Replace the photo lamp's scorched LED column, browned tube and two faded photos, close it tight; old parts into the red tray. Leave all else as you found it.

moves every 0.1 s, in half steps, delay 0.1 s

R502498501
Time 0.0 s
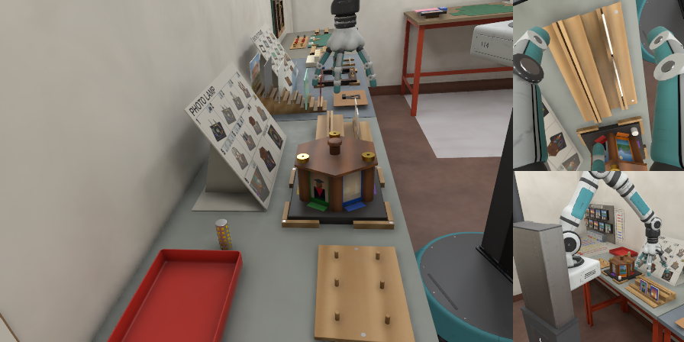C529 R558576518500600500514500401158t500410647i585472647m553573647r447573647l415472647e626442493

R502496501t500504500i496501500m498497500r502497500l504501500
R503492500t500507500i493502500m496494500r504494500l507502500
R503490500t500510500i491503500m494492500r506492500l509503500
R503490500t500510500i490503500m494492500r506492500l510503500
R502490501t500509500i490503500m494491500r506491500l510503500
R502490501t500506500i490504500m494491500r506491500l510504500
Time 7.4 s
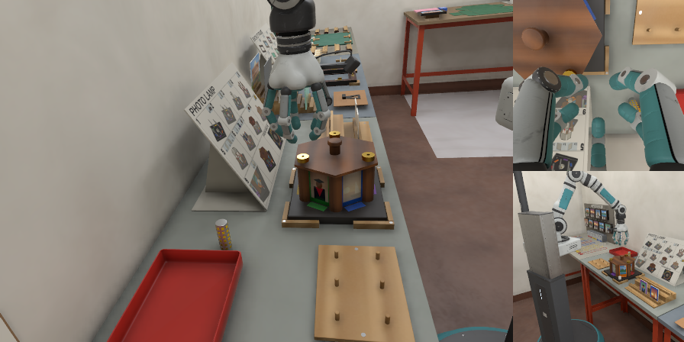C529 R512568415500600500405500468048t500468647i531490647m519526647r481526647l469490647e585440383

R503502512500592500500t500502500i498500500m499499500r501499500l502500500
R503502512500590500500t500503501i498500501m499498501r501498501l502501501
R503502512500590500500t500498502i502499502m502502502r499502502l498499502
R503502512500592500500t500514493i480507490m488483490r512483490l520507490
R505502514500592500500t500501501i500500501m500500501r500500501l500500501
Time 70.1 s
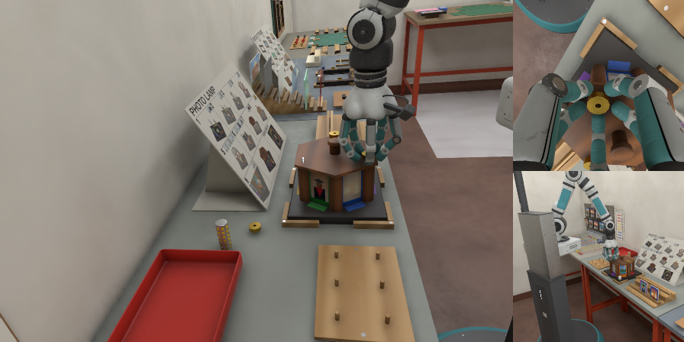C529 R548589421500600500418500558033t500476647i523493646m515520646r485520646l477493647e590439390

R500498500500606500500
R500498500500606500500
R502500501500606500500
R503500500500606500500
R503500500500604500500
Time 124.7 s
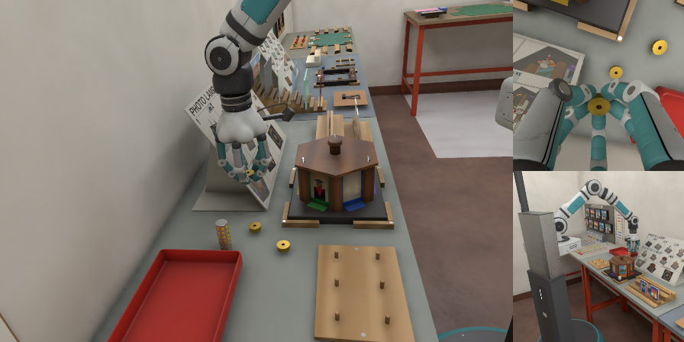C529 R481592417501600500421501438020t500482646i517495647m511515647r490515646l483495647e556463392

R416522445499572502500
R425528464499574502500
R437536491502572501500
R457544528502570501500
R475550551499566502500
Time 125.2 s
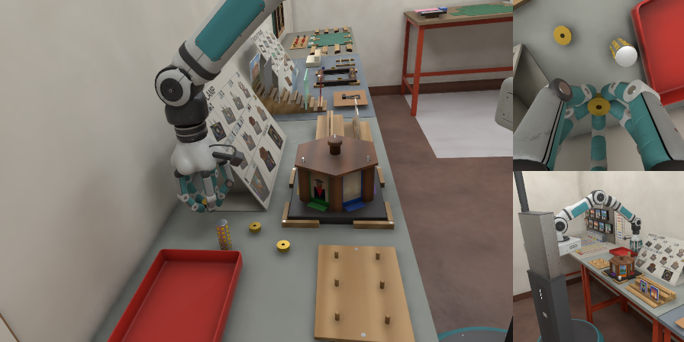C529 R460601408501600500400501502020t500482646i517495646m511515647r490514646l483495647e543480387

R489546552499548502500
R497540535500526503500
R500544517
R502552504
R503544500500500500500
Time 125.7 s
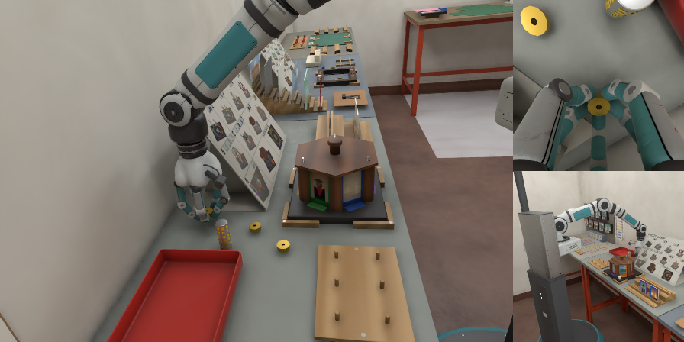C529 R457614418500600500405500532020t500482646i517495646m511515647r490514646l483495647e539494393

R501526498
R503510500
hold
R503500500
hold
Rt501510495i486504492m492486491r506489493l512506492
Rt500503499i495502498m497495498r502496498l504502498
Rt500499500i501500500m500501500r500501500l499500500
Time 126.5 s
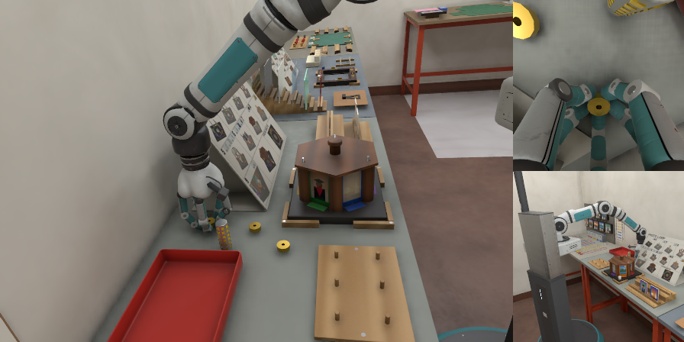C529 R457620418500600500405500532021t500482647i517495646m511515647r490514646l483495647e538499393

hold
Rm501500500r499500500
Rt500499500i501500500m501500500r499500500l499500500
Rt500497500i503499500m502502500r498502500l497499500
Rt500493500i507498500m505506500r496506500l492497500
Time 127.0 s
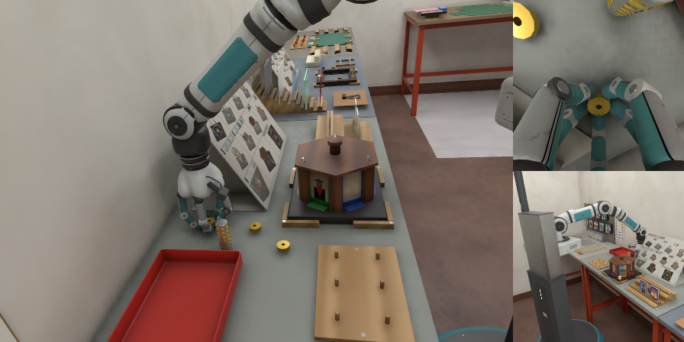C529 R457619418500600500405500532024t500480647i519494647m512516647r488516647l482494647e538499393

Rt500492500i508497500m505507500l491497500
Rt500492500i507497500m505507500r497504500l491497500
Ri505498500
Rl496499500
Rt500503499i496501499m497497499r502496499l504501499
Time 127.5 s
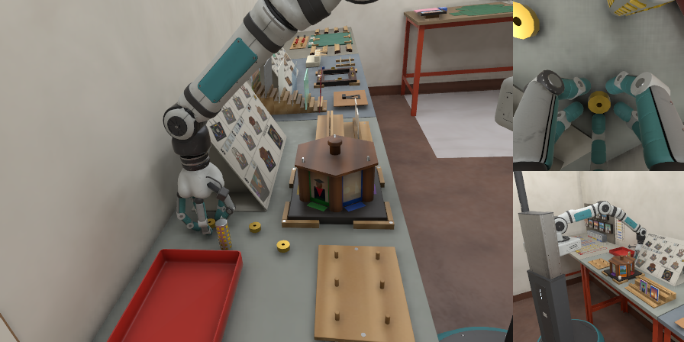C529 R457620418500600500405500532040t500471646i527491646m517523646r485521646l473491646e538499393

Rt500509497i488504496m493490496r506491496l512504496
Rt500514495i482506492m489485492r510486492l519506492
Rt500512495i484505492m490487492r509488492
Rt500495503i507498504m504506504r495508504l493498504
Rt500492504i509497504m506508505r493510505l490497505
